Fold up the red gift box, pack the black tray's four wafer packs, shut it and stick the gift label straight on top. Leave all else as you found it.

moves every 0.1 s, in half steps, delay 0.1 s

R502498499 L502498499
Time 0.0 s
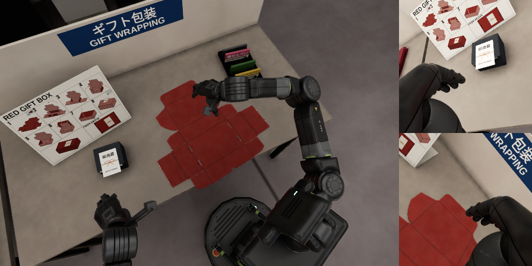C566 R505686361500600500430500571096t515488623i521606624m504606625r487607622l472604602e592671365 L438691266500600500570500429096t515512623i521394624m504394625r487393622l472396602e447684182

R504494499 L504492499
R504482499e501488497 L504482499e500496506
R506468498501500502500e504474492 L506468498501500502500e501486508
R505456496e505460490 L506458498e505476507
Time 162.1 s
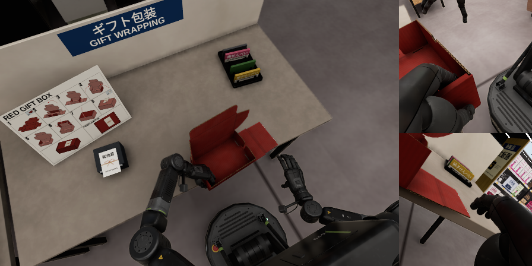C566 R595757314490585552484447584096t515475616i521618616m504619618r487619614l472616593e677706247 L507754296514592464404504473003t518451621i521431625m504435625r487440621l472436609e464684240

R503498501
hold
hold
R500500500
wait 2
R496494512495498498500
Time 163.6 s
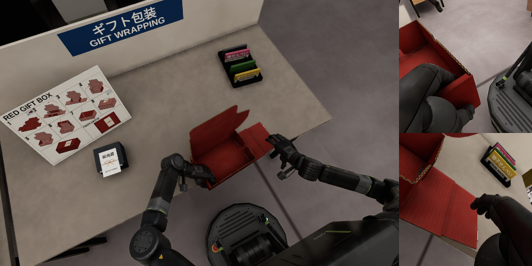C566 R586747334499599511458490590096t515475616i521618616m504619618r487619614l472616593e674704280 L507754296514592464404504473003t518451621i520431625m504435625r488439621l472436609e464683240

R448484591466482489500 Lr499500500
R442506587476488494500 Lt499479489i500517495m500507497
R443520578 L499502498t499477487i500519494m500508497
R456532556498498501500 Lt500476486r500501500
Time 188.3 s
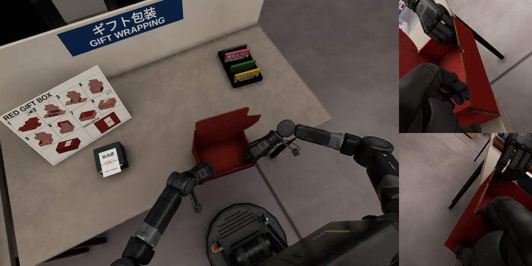C566 R561753324483597481414477454002t517539622i520557626m504555625r488553622l473556608e654690315 L505742303493599515411500454033t515477624i521429625m504429625r488430622l472427609e452675220

L501522497t501481495i500509498m500504499r500504500l500504500
L502510499t503470489i500516495m500508497
Rt499525488i499475488r500496498 Lt503471488i500517495m500510497r500501500
Lt502483494i500510498r500504500l500504500
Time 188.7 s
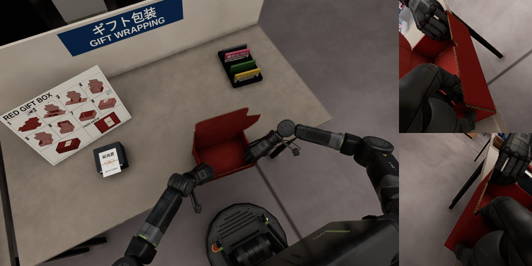C566 R561753324484597482414477454002t517538622i520557626m504555625r488553622l473556608e654690315 L504745303492599514411500454007t516460620i521440622m504435623r488433622l472431609e453676221

Lt501490497i500507499m500503500r500505500l500505500
Lt502485494i499509498m500503500r500505498
Lr500505498l501502500
Lt502480490i500510496m500504499l501502500
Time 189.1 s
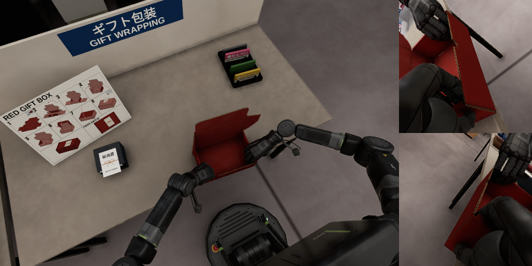C566 R561753324483597482414477454002t517538622i521557626m504555625r487553622l473556608e654690315 L505745303493599514411500454006t516460621i520441624m504438624r487436622l472434610e453676221

Rt498522491i499478490 L499500498t503479490
Rt499511496i500490496m500496498r500498499 Lt503478489i500511495
Rt501500500i501500500m500501500r500501500 Lt503475488i499514495m500507498l500503499
Rt500499500i500501500l500501500
Rt500499500i499501500m500502500r500502500l500502500 Li499515495
Rt500498500i499502500m500502500r500502500l500503500 Ll500502500
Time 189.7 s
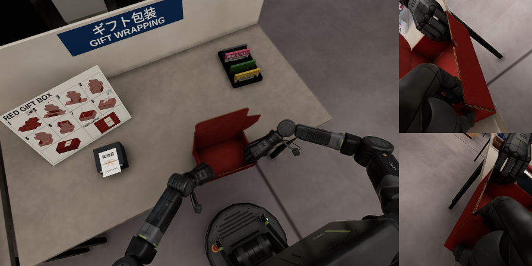C566 R561753324483597482414476454006t517536623i521559626m504557625r487554622l473556608e654690315 L505745303493599514411500454005t516460621i520441624m504438624r487436622l472434609e453676221

Rt500497500i500504500m500504500r500504500l500505500
Rt499489501i500510499m500510500r501508499l500509501 L500502500
Rt498488501i501508499r500508500l500510501
Rt498493501i501506499r500510500l500508500
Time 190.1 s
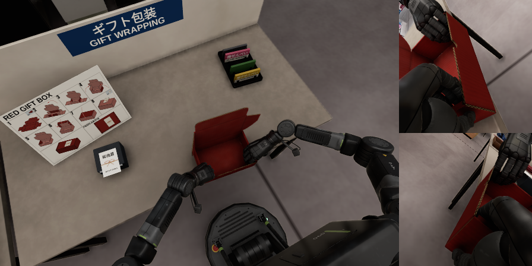C566 R561753324483597481414476455021t517529623i520565626m504564625r488561621l473564609e654690315 L505745303493599514411500454005t516460621i520442624m504439624r487436622l472434610e453676221

Rt499499501i501503500
hold
Ri500502500r500501500
hold
Ri500501500
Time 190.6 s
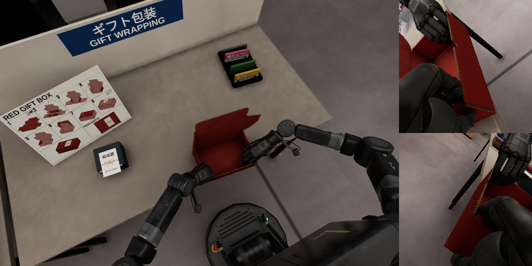C566 R561753324483597481414476455028t515525624i521569625m504568625r488569621l473570609e654690315 L505745303493599514411500454005t516460621i520442624m504439624r487436622l472434610e453676221

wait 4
R501496496i500500501
hold
Ri500499500
hold
hold
R500494500505504496500 Lt503478489i500513494r501503500
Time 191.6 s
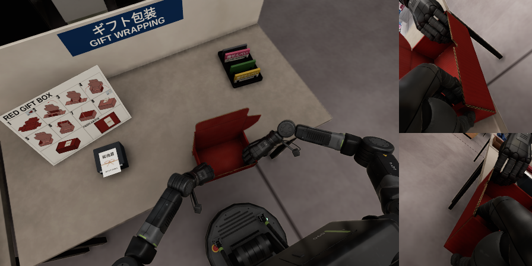C566 R561753324483597481414476455027t515526624i521568625m504568625r488569621l473570609e655690315 L505745303493599514411500454005t516460621i520442624m504438624r487436622l472434610e453676221

R499488503511508494500t500503500i500497500m500498500r500498500l500498500 Lt503482493i500511496m501505498r501502500
R499484504514510493500i500498500m500499500r500496500l500497500 Lt502485495i501509497m501504499
R499482504517512489500t500508498i500496499m500498499 Lt502488496i501508498m500503499
R498480505519514489500t501512497i500494498m501497499 Lt501489496i500507498
